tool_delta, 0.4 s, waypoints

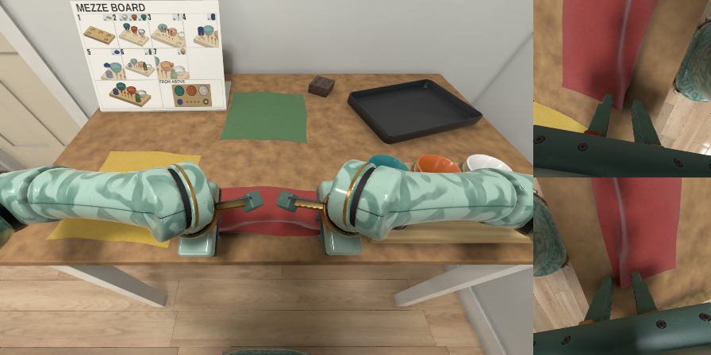R 112 405 193, 0 96 29, -2 -29 96, 28. L -102 405 190, 0 96 28, 1 28 -96, 28. Base. Head 0 52. Camera 440, 0 78 62, 100 0 0

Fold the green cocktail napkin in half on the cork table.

R500517464517500501500 L500483464482500500500 B500500500
